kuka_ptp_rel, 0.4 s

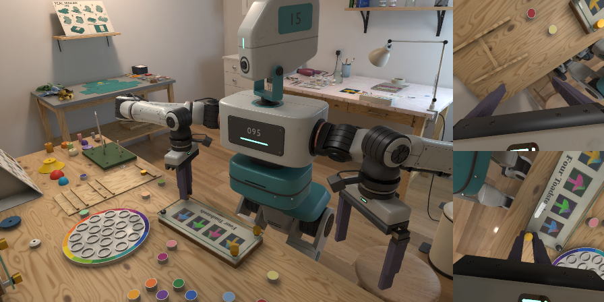R joints 101 48 -85 134 -75 95 -17, 302 -164 54, 0 -1 -100, 97 24 0, 21. L joints 137 80 -114 114 -72 108 0, 346 394 125, -1 -1 -100, -58 -82 2, 128. Torso joints 197. Base. Camera 907 479 617, -71 -55 -43, -60 80 -3

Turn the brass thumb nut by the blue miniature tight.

R: PTP_REL {A1 3.58, A2 -0.02, A3 -3.75, A4 -0.16, A5 1.00, A6 -2.22, A7 46.31}
R: GRIP(12.1)
L: PTP_REL {A1 0.02, A2 -0.08, A3 0.03, A4 -0.07, A5 0.05, A6 0.04, A7 0.01}
